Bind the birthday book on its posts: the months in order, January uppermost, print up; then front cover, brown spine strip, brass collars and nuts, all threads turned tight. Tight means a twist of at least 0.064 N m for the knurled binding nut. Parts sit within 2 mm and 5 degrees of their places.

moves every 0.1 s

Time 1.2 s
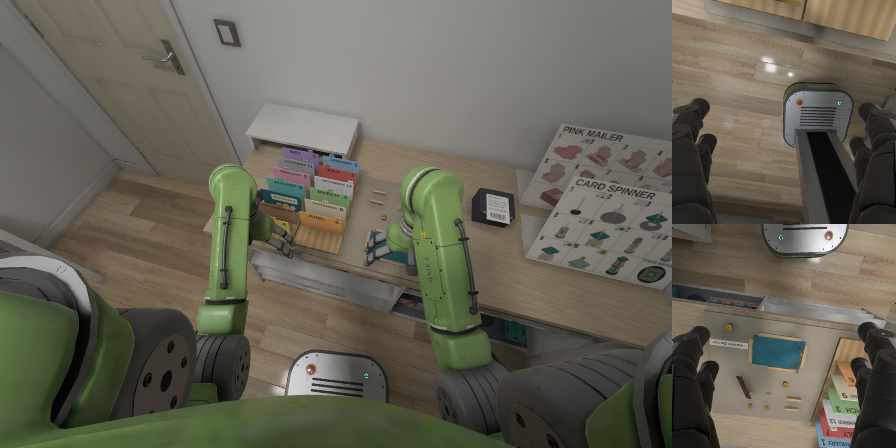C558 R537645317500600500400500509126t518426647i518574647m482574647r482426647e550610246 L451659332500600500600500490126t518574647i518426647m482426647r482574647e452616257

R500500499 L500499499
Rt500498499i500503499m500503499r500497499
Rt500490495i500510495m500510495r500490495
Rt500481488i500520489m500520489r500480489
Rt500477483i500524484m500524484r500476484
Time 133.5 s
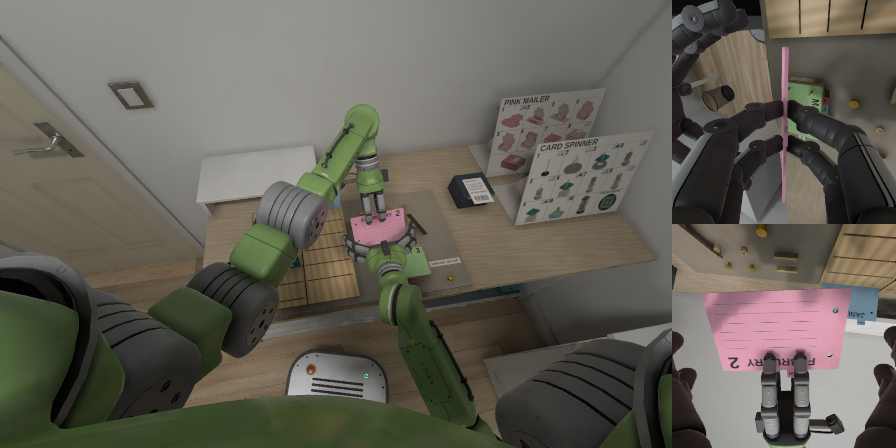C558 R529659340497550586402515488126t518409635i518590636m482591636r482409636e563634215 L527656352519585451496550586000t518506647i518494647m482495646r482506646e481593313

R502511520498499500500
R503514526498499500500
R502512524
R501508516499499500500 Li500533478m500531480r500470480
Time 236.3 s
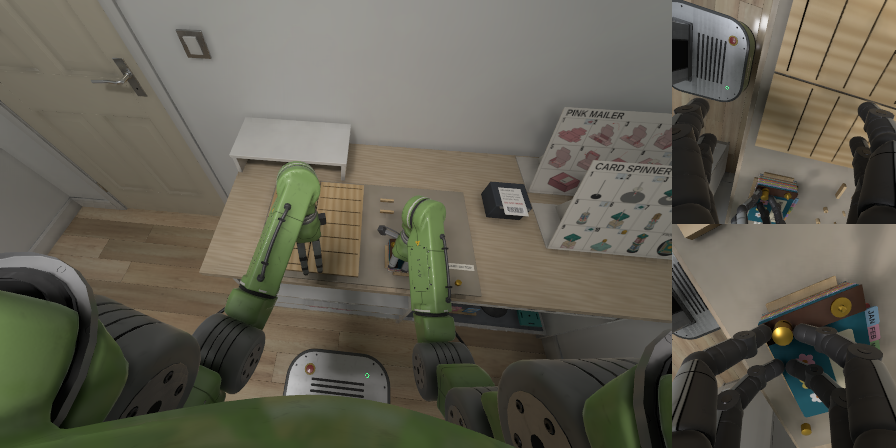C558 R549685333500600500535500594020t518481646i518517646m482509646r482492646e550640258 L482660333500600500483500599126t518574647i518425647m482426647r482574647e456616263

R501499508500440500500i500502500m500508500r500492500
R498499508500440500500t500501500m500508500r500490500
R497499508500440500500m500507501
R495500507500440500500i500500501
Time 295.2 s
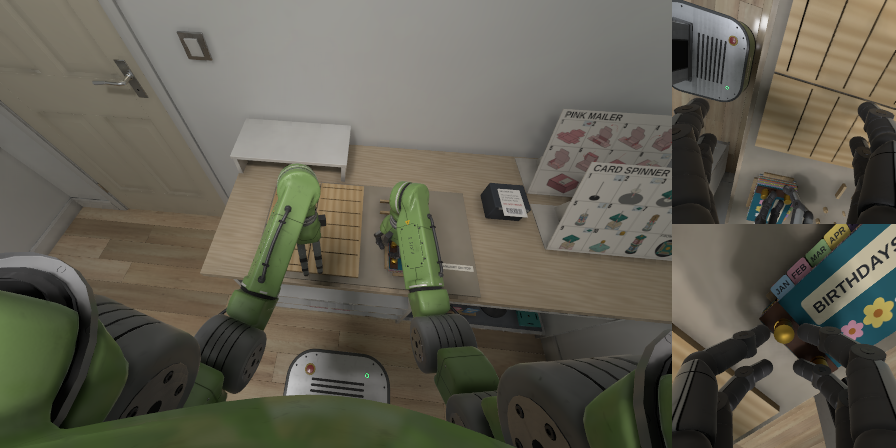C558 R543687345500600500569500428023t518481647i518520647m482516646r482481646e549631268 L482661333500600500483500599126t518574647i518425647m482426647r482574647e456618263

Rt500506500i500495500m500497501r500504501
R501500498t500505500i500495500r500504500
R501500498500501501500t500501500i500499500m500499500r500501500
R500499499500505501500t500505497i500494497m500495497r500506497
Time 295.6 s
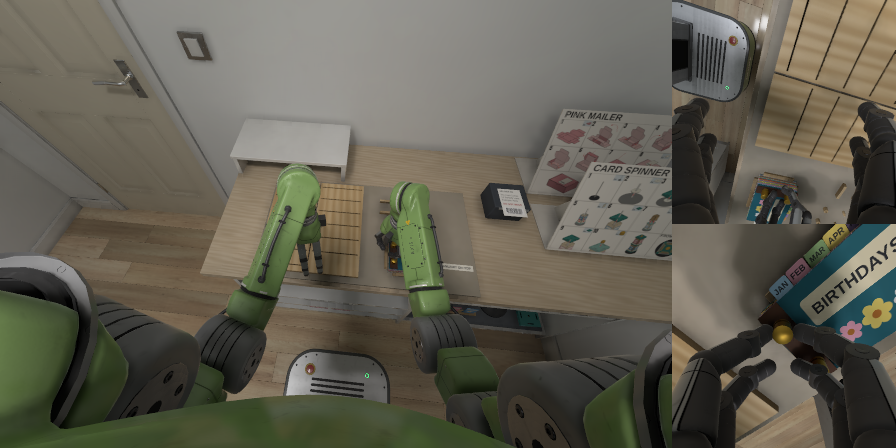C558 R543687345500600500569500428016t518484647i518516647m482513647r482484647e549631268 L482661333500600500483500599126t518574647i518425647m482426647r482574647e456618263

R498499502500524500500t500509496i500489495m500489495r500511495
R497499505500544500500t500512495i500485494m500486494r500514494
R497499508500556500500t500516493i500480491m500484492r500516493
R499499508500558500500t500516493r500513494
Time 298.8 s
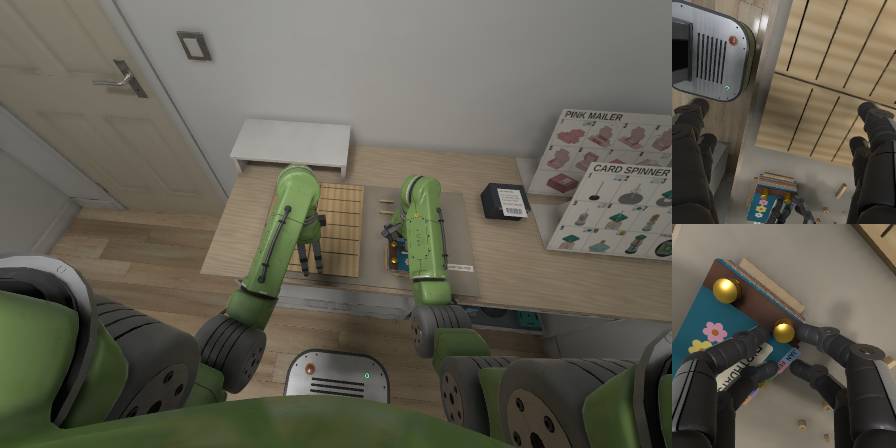C558 R550688351500600500436500577022t518481647i518519646m482514645r482485645e550635274 L482661333500600500483500599126t518574647i518425647m482426647r482574647e456618263

R492499505500441500500m500505501
R492499503500441500500m500503501r500497501
R491499500500442500500
R491499498500442500500
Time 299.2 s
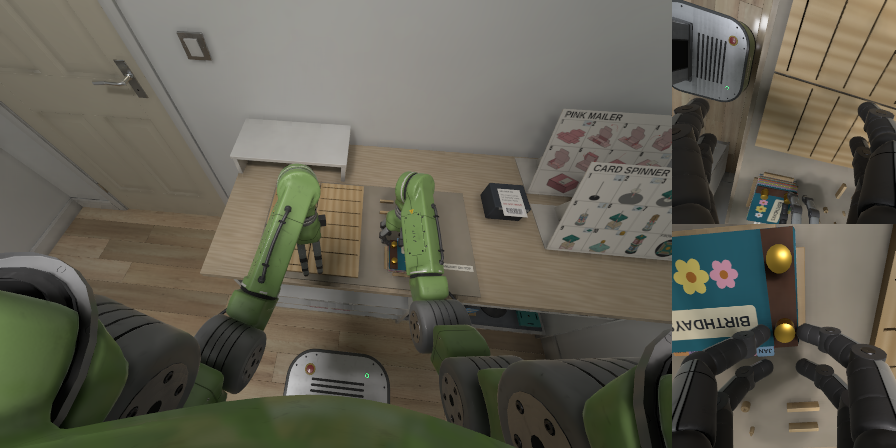C558 R547687352500600500400500505023t518481647i518519646m482519646r482481646e549634276 L482661333500600500483500599126t518574647i518425647m482426647r482574647e456618263

R491499497500441500500
R492499496500441500500
R493500494500442500500
R493500492500442501500
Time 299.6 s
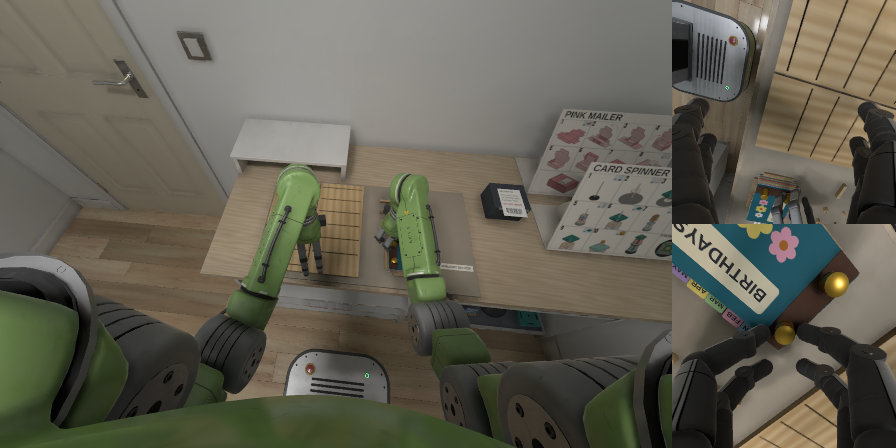C558 R543687351500600500429500430023t518481647i518519646m482519646r482481647e548633275 L482661333500600500483500599126t518574647i518425647m482426647r482574647e456618263

R495499491500441501500
R497499490500441500500
R499499490501441500500
R501500490500442500500
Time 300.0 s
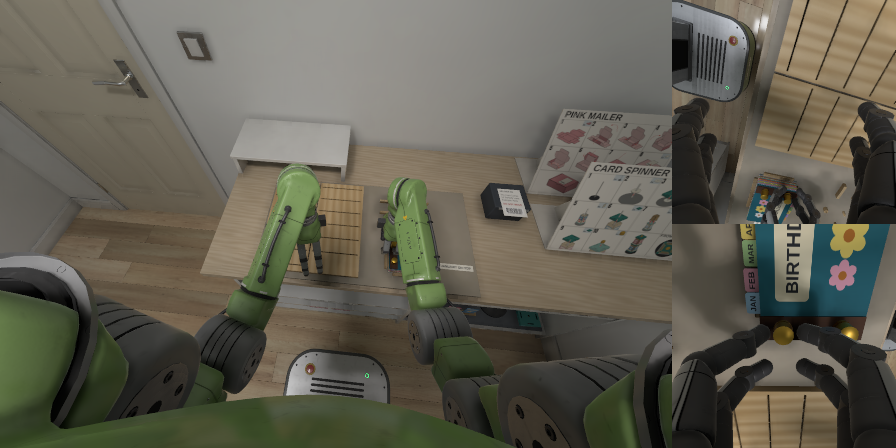C558 R542687348500600500504500400023t518481647i518520646m482519646r482481647e548632271 L482661333500600500483500599126t518574647i518425647m482426647r482574647e456618263

R503500491500442500500
R504499492500445500500
R503499494500464500500
R502500497500485500500
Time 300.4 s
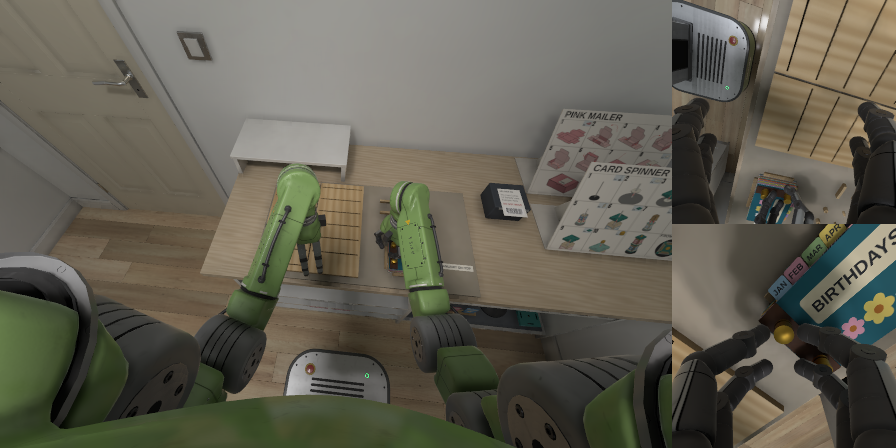C558 R543687345500600500568500427023t518481647i518520646m482516646r482481647e549631268 L482661333500600500483500599126t518574647i518425647m482426647r482574647e456618263

Rm500504501
Rm500505501
Rt500503500i500498500m500501501r500503500
R501500499t500505500i500496500m500498501r500505500
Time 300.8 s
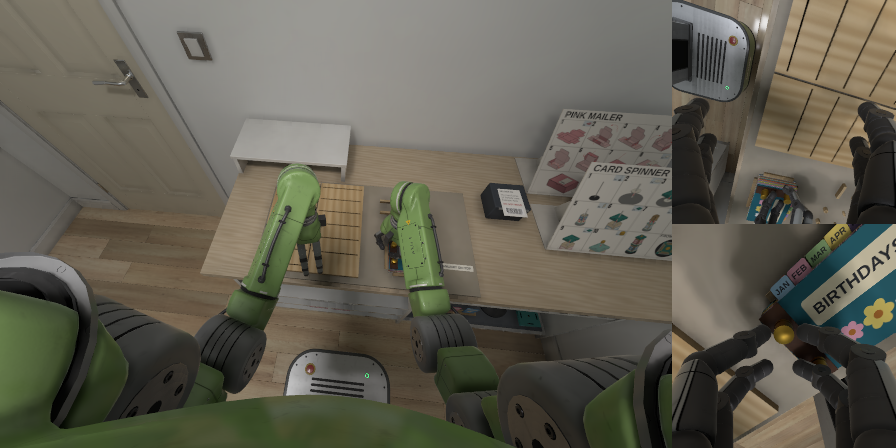C558 R543687345500600499570500429020t518482647i518519646m482515645r482482647e549631268 L482661333500600500483500599126t518574647i518425647m482426647r482574647e456618263

R501500499501501500500t500505500
Ri500496500r500504500
R500499499501505500500t500503499i500498499m500498499r500503499
R498499501500524500500t500508496i500490496m500491496r500510496
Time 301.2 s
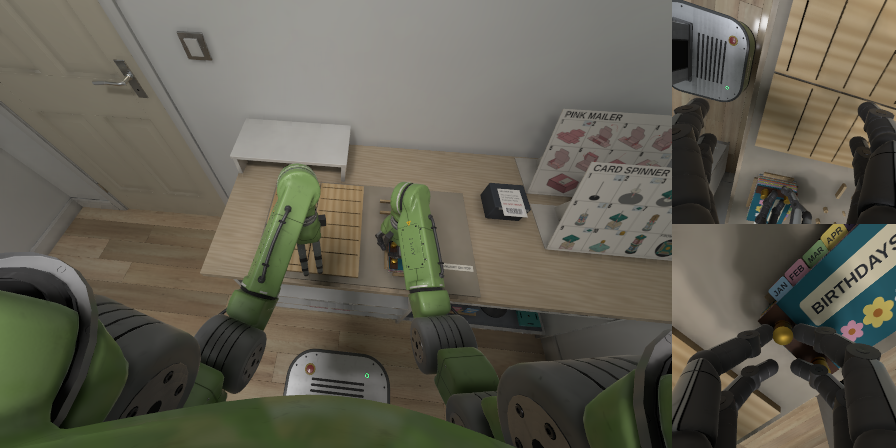C558 R543687345500600500566500425015t518484647i518515646m482513646r482487646e549632268 L482661333500600500483500599126t518574647i518425647m482426647r482574647e456618263

R496499505500544500500t500514494i500484493m500484493r500516493
R497499507500556500500t500514494m500486494
R498499508500558500500t500514494i500484493r500510495
R500499508500558500500t500513495i500485494r500508496
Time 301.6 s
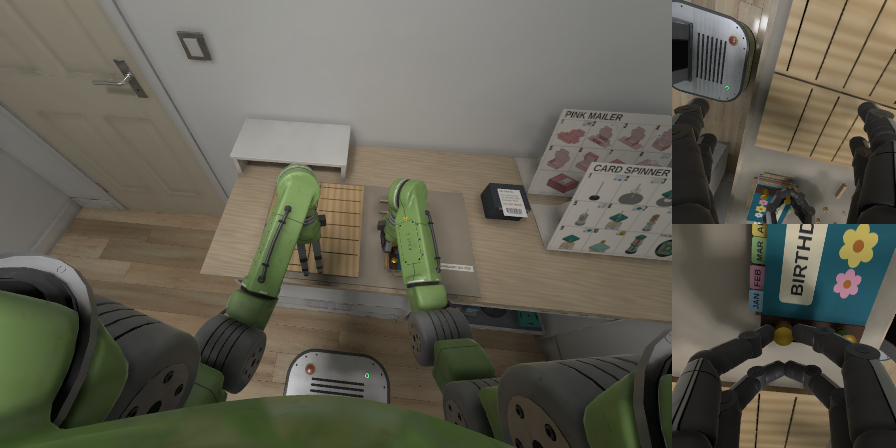C558 R542687348500600500495500400012t518486646i518514645m482506643r482494643e548632271 L482661333500600500483500599126t518574647i518425647m482426647r482574647e456618263

R501499508501558500500t500512495i500486494m500493497
R503499507501559500500t500511496r500507497
R505499507500559500500t500510496i500486495m500494497r500506497
R507499505500558501500i500487495m500494498
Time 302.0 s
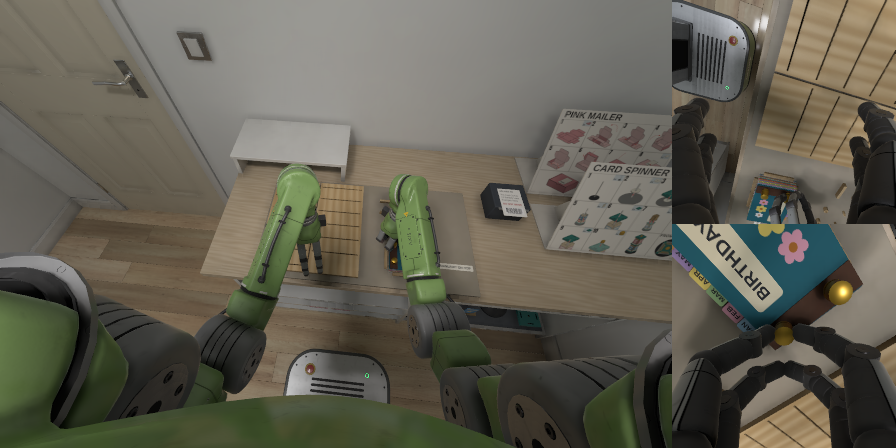C558 R543687351500600500423500436013t518486646i518515646m482506643r482494643e548633274 L482661333500600500483500599126t518574647i518425647m482426647r482574647e456618263

R508499504500558500500t500509496i500488495m500495498r500505498
R508499502500558500500m500496498r500504498
R508499501500555500500t500506498i500491497m500497499r500503499
R506499500501536500500t500502499i500497499m500499499r500501499
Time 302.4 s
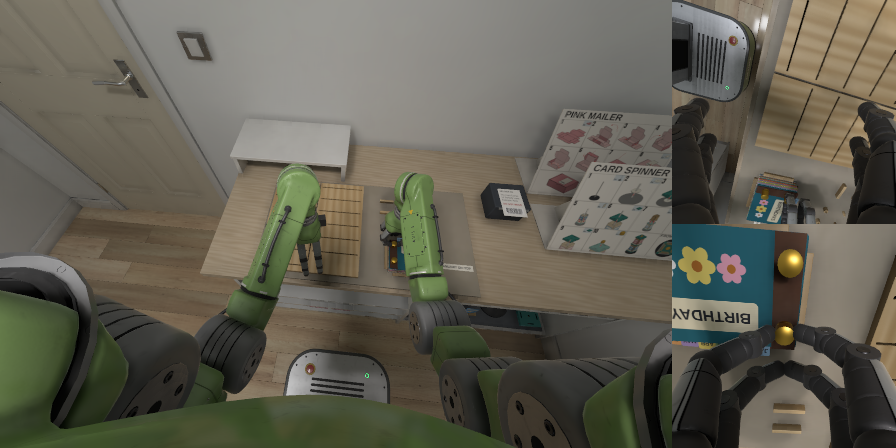C558 R547687352500600500400500508013t518486646i518515646m482506643r482493643e549634276 L482661333500600500483500599126t518574647i518425647m482426647r482574647e456618263

R502500500501512500500t500499500i500501500m500501500r500499500
R497500499500481500500m500501500
R494500499500459500500t500498500i500501500m500502500r500498500
R492500498500448499500t500498500i500502500m500502500r500498500
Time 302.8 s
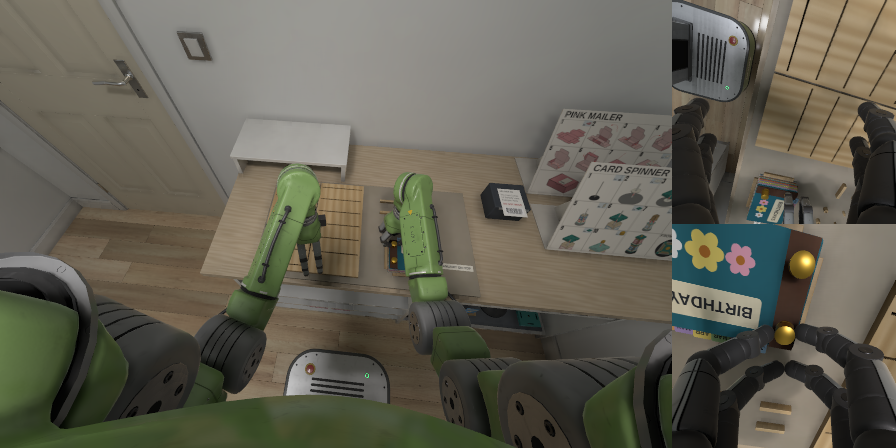C558 R545688352500600500403500477018t518484646i518518646m482508643r482492643e549634276 L482661333500600500483500599126t518574647i518425647m482426647r482574647e456618263

R492499496500447499500t500497500i500503500m500503500r500497500
R493499494500447500500
R494500493500450500500i500501500m500505501r500495501
R496499495500468500500t500499500i500499500m500507502r500493502
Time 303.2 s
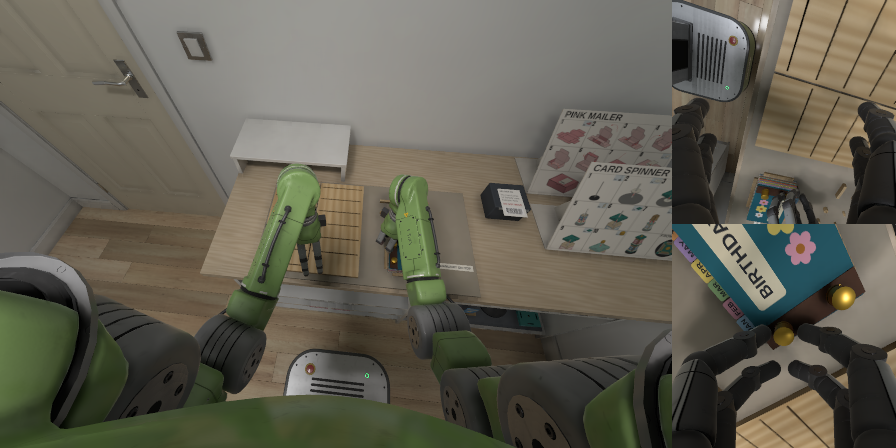C558 R543687350500600500442500419022t518481647i518520646m482512644r482488644e548633274 L482661333500600500483500599126t518574647i518425647m482426647r482574647e456618263

R498499498500487500500m500507502r500493502
Rm500505502r500495502
Rm500503501r500497501
Rt500503500i500498501m500500501r500501501
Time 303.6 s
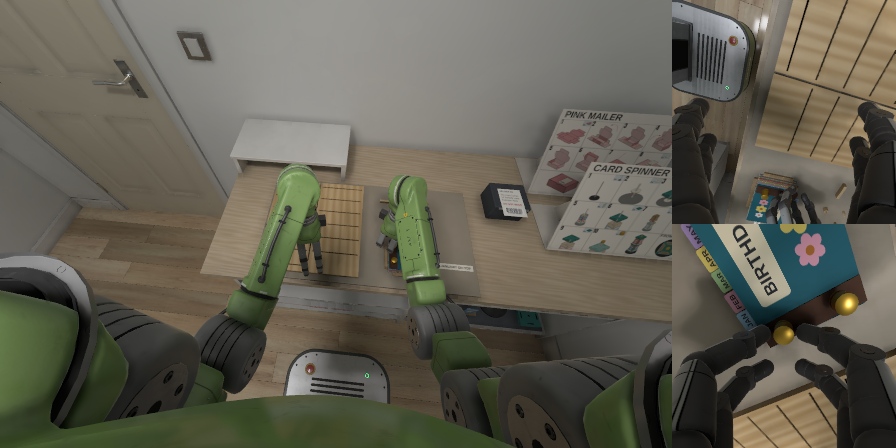C558 R542687350500600500446500416022t518481647i518519646m482518646r482482646e548633274 L482661333500600500483500599126t518574647i518425647m482426647r482574647e456618263

Rt500505500i500496501m500497501r500504501
R500498499i500496500
Rt501505500i500494500m500495500r500505500
R499499500500501500500t501500500i500499500m500495500r500506500
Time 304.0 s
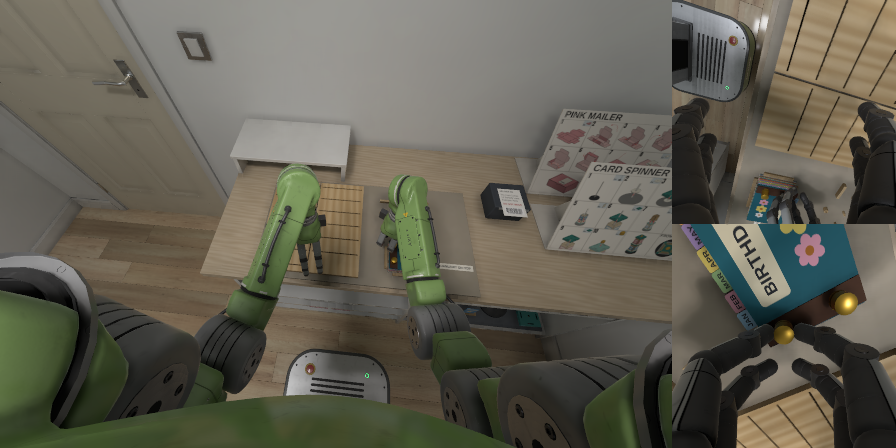C558 R542687350500600500445500416015t518485647i518516648m482514647r482487647e548633274 L482661333500600500483500599126t518574647i518425647m482426647r482574647e456618263

Rm500495500r500506500
R500499499500501500500i500499499m500495500r500506500
Rm500494500r500506500
R500499499500501500500m500494500
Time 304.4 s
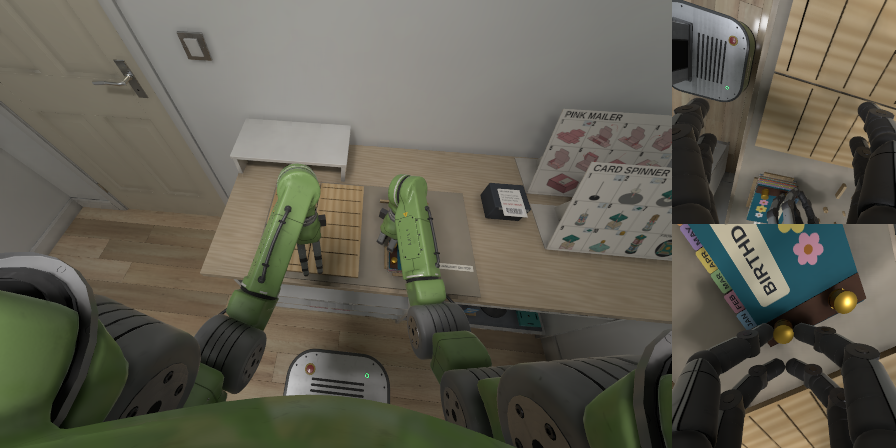C558 R542687350500600500444500417016t519484647i518516647m482508647r482493647e548633274 L482661333500600500483500599126t518574647i518425647m482426647r482574647e456618263

Rt500507497i500490496m500492496r500509496
R500499500500502500500t500520491i500472486m500475485r500526484
R501499501500509500500t500531482i500458472m500462470r500540468
R502499502500517500500t499534479i500455467m500458465r500543463
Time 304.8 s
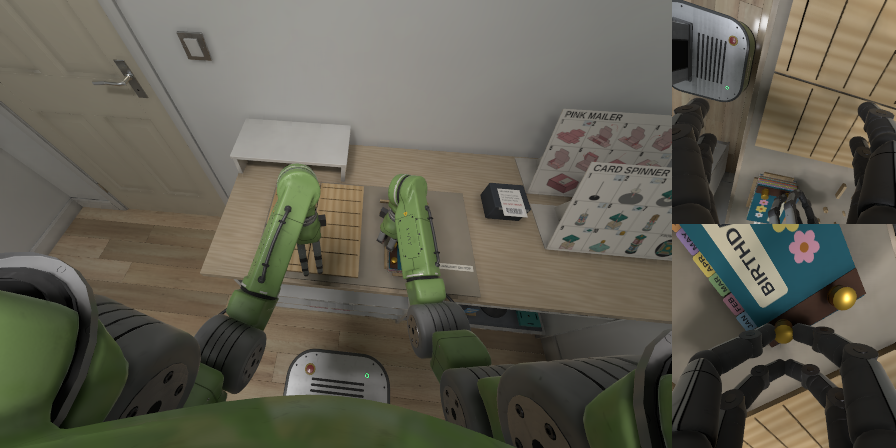C558 R543687351500600500437500422011t519487646i518514646m482505645r482496645e548633274 L482661333500600500483500599126t518574647i518425647m482426647r482574647e456618263

R503499502500522500500i500455467r500542464
R503498502500523500500t500532480
R502498501500523500500i500454467m500459467
R503498501500522500500
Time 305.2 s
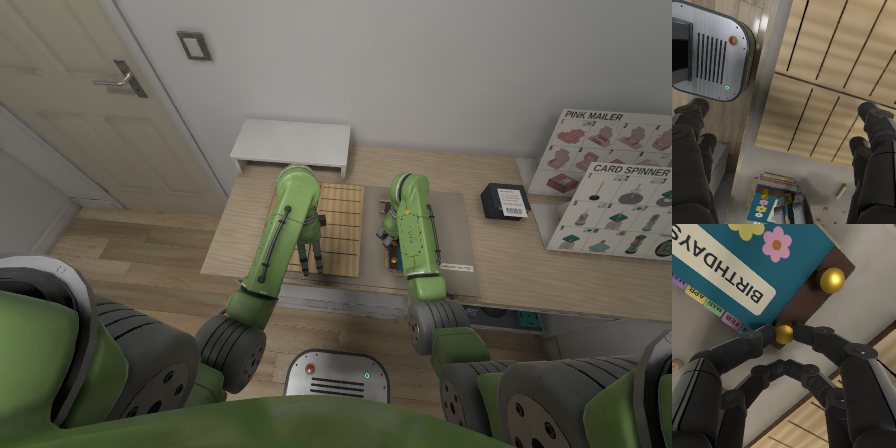C558 R544687352500600500416500446011t519487646i518514646m482505645r482496645e548633275 L482661333500600500483500599126t518574647i518425647m482426647r482574647e456618263

R503499501500522500500
R503499501500522500500
R503498501500522500500
R503498500500522500500
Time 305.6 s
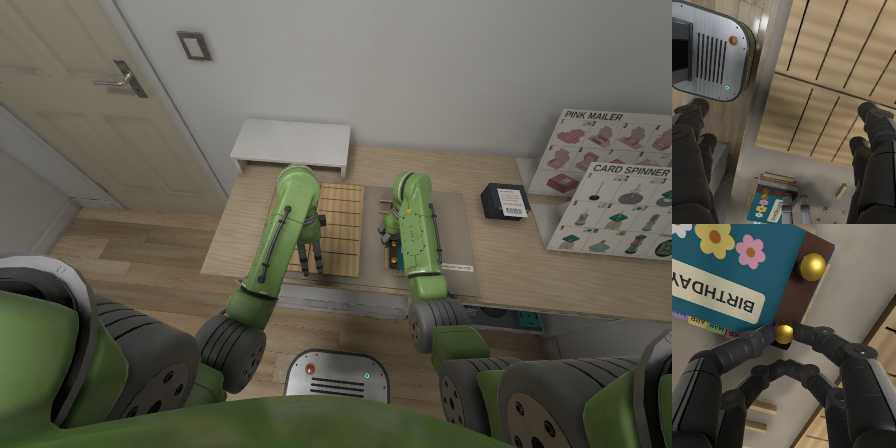C558 R545687352499600500403499475011t519487646i518514646m482505645r482496645e549633276 L482661333500600500483500599126t518574647i518425647m482426647r482574647e456618263

R504498500500523499500
R504498500500523499500
R504498500500523500500
R503498500501521500500
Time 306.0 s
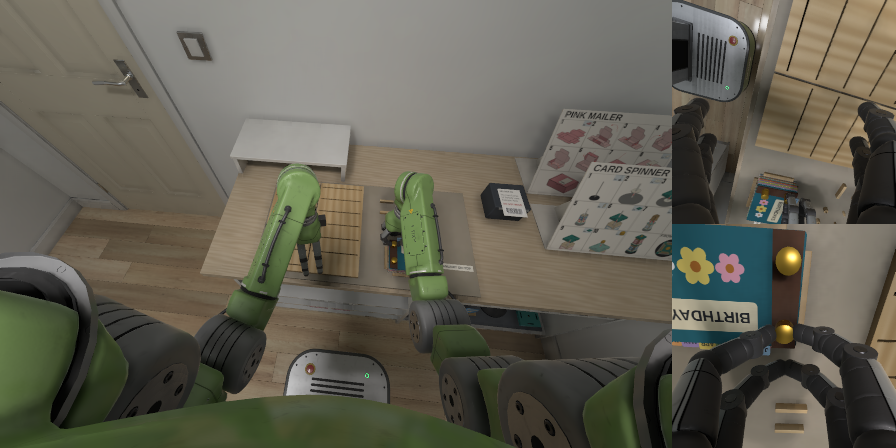C558 R547687353500600500400500507011t518487646i518514646m482505645r482496645e549634276 L482661333500600500483500599126t518574647i518425647m482426647r482574647e456618263

R502498500501514500500
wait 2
R500499500
Rt500525487i500463478m500467477r500534476
Rt500509497i500486495m500487494r500513494
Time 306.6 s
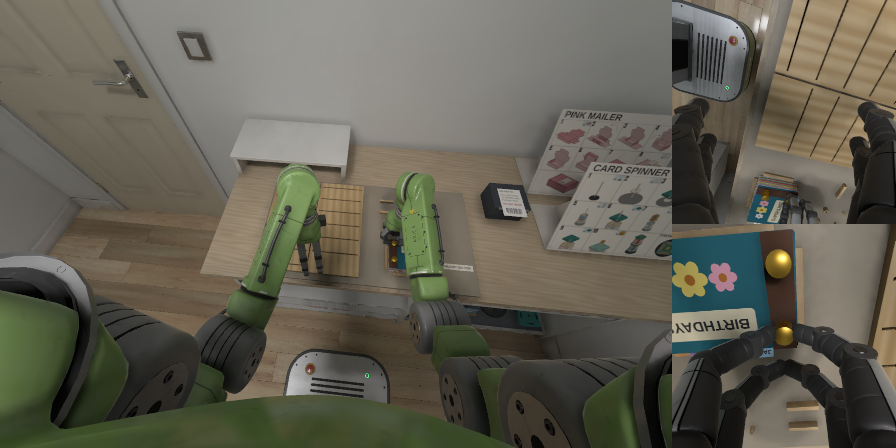C558 R547687353500600500401500515011t518487646i518514646m482505645r482496646e549634276 L482661333500600500483500599126t518574647i518425647m482426647r482574647e456618263

Rt500499500i500500501m500500501r500499500
Rt500499500i500501500m500501500
Rt500499499i500501499m500501499r500499499
Rt500499499i500501499m500502499r500499499
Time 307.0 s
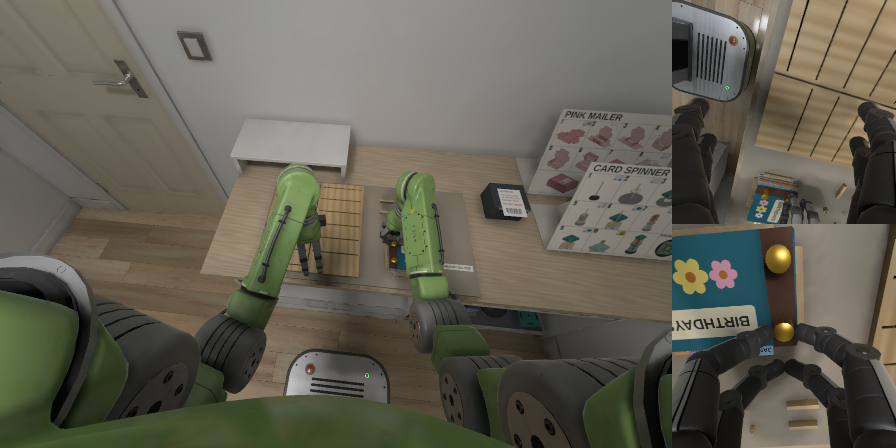C558 R547687353500600500401500515016t518484646i518517647m482508646r482493646e549634276 L482661333500600500483500599126t518574647i518425647m482426647r482574647e456618263

Rt500495500i500505500m500507500r500494500
Rt500491501i500508500m500513501r500486501
Rt500493501i500506500m500512501
Rt500498501i500501500
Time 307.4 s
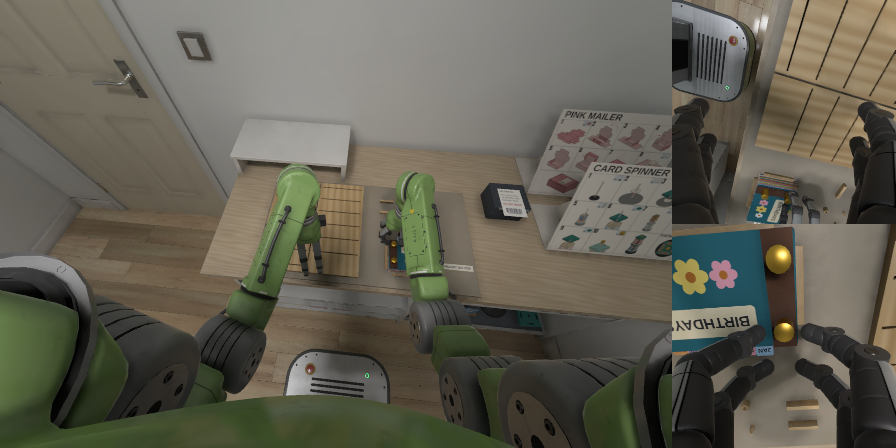C558 R547687353500600500401500515031t518476647i518523647m482519646r482481647e549634276 L482661333500600500483500599126t518574647i518425647m482426647r482574647e456618263

Rt500501500i500499500r500496500
Rm500502500
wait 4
R500499499
R500495499
R500490499
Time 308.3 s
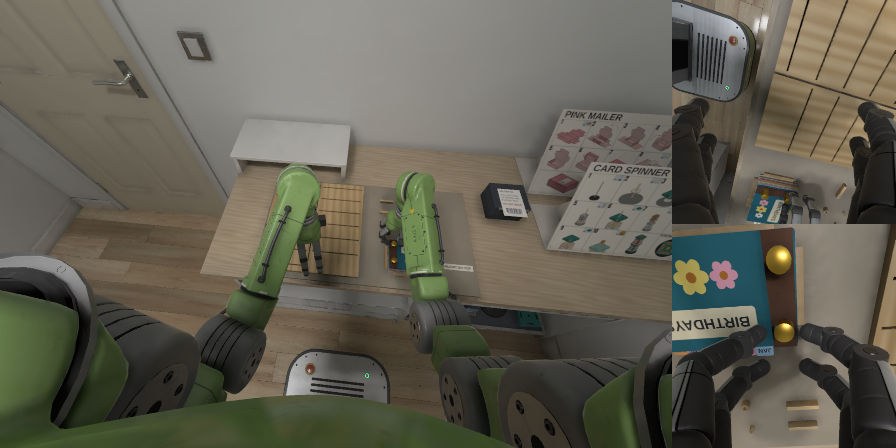C558 R547687353500600500401500515028t518478647i518522647m482522646r482478647e549634276 L482661333500600500483500599126t518574647i518425647m482426647r482574647e456618263

R500482499
R501475497t500497500i500503500m500503500r500497500
R504467491t500492500i500508500m500508500r500491500
R506462485t500487500i500514500m500513500r500486500
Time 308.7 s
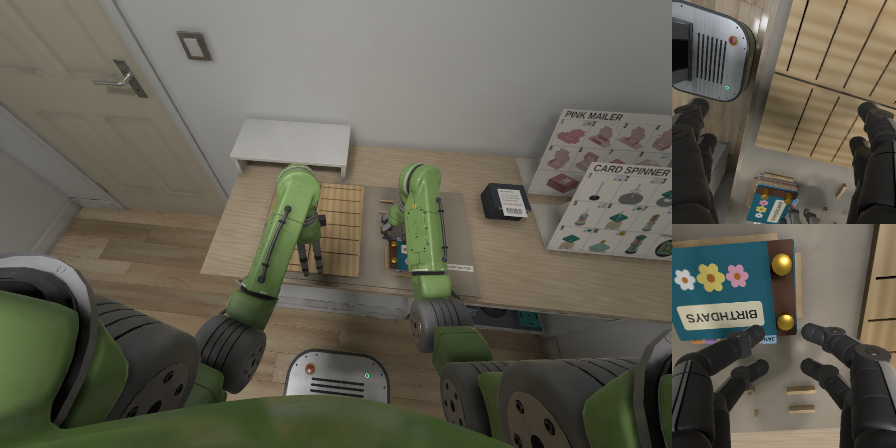C558 R548677351500600501401500515035t518474647i518525647m482525647r482475647e550632276 L482661333500600500483500599126t518574647i518425647m482426647r482574647e456618263

R508461481t500484500i500517500m500517500r500483500
R508463480499500500500t500483500i500518500m500518500r500482500
R507471484t500483500i500518500m500519500r500482500
R504481489t500483500i500518500m500518500r500482500
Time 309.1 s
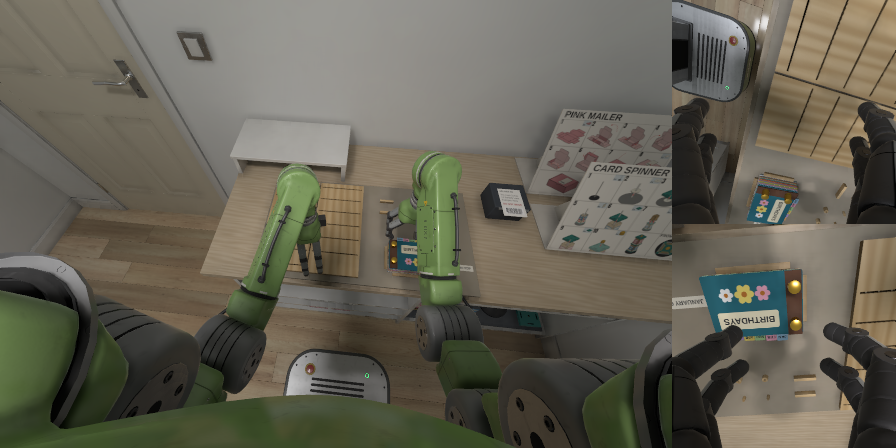C558 R551663345500600501401499515077t518453647i518546647m482546647r482454647e550627272 L482661333500600500483500599126t518574647i518425647m482426647r482574647e456618263

R502491494t500483500i500518500m500518500r500482500
Rt500484500i500518500m500518500r500482500
Rt500487500i500517499m500517499r500483499
Rt500492500
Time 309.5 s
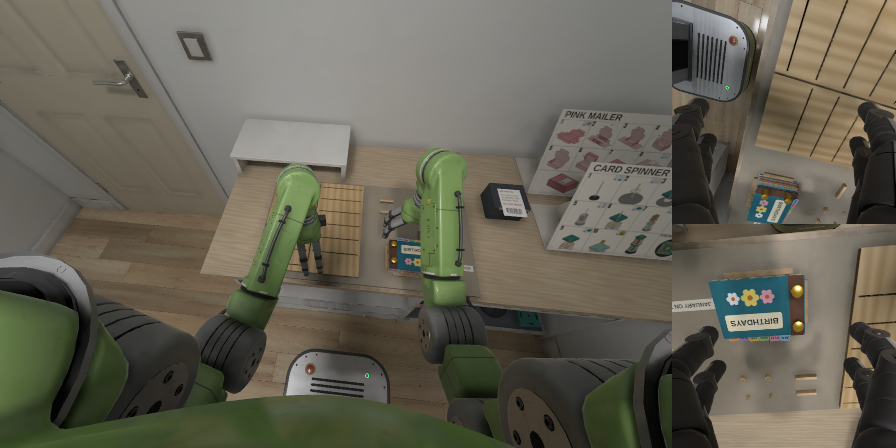C558 R551661343500600500401500515122t518432647i518569647m482569647r482431647e551625271 L482661333500600500483500599126t518574647i518425647m482426647r482574647e456618263

Rt500493500
Rt500497499i500501500m500501500
hold
hold
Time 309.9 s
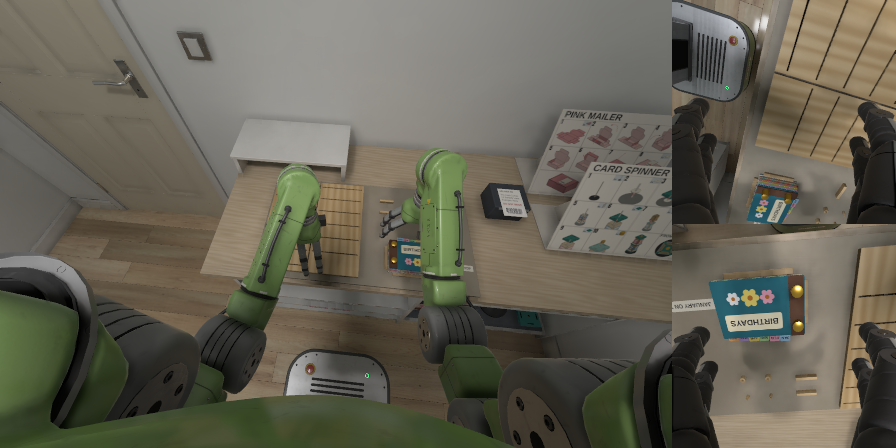C558 R551660343500600500401500515126t518426646i518574646m482574646r482426646e551625271 L482661333500600500483500599126t518574647i518425647m482426647r482574647e456618263

hold
hold
hold
hold
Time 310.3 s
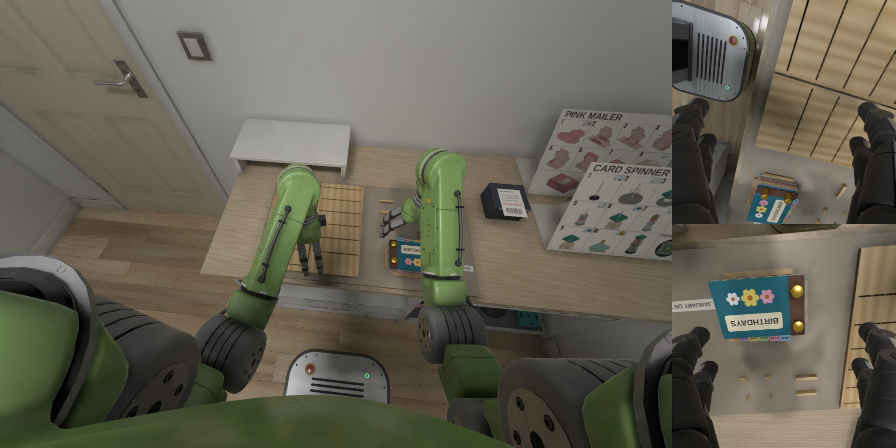C558 R551661343500600500401500515126t518426646i518574646m482574646r482426646e551625271 L482661333500600500483500599126t518574647i518425647m482426647r482574647e456618263

hold
hold
hold
hold
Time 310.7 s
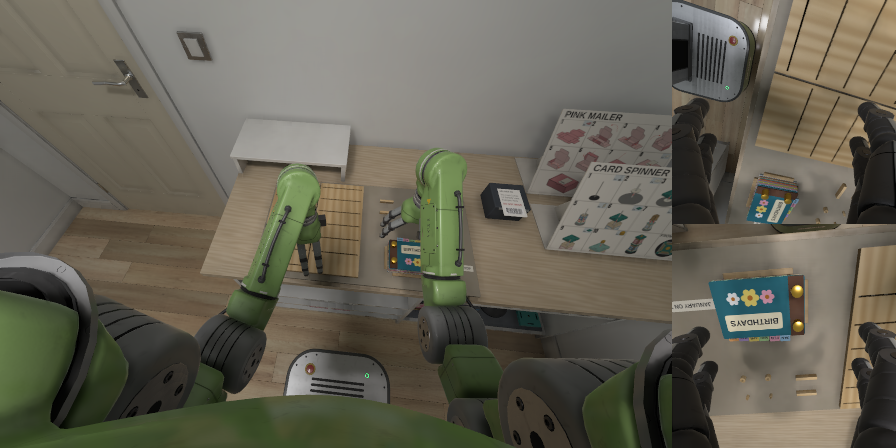C558 R551661343500600500401500515126t518426646i518574646m482574646r482426646e551625271 L482661333500600500483500599126t518574647i518425647m482426647r482574647e456618263

done
